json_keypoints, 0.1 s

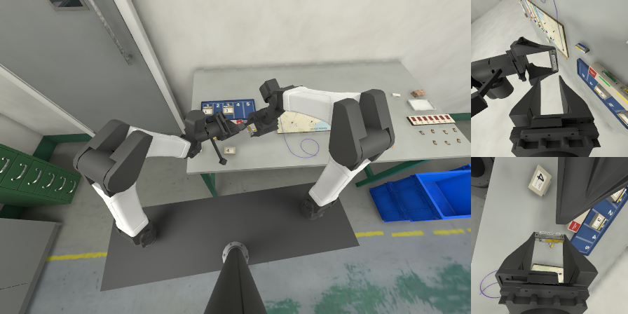R 425 -135 128, 26 21 -94, 91 27 31, 54. L 409 -80 156, 46 -86 -24, 27 39 -88, 36. Camera 16 -9 706, 44 -6 -89, -14 -99 0
{"right": {"points": [393.3, -160.6, 240.9, 391.0, -144.9, 116.4, 458.2, -124.7, 139.6]}, "left": {"points": [353.6, 22.9, 184.3, 416.4, -68.8, 131.2, 401.0, -90.8, 180.2]}}

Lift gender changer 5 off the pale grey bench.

{"right": {"points": [387.6, -154.3, 253.1, 392.1, -131.5, 131.1, 451.9, -122.4, 151.8]}, "left": {"points": [352.7, 19.4, 185.1, 416.4, -71.7, 132.0, 401.5, -93.7, 181.2]}}
